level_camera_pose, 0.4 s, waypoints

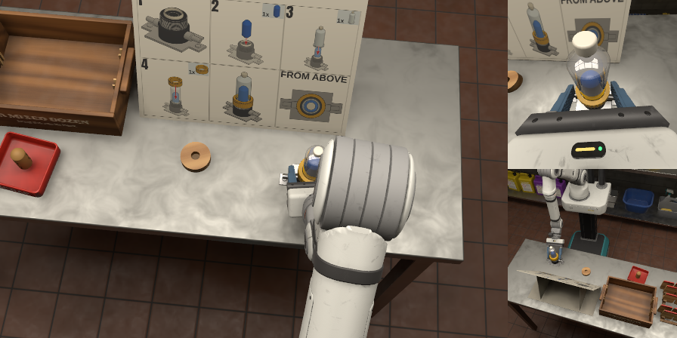R 117 1138 451, -4 63 78, 100 -1 5, 68. Camera 1192, 0 93 37, 100 0 0
R529785363496563578600499505068

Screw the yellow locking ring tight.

R529784363450561561578500563068
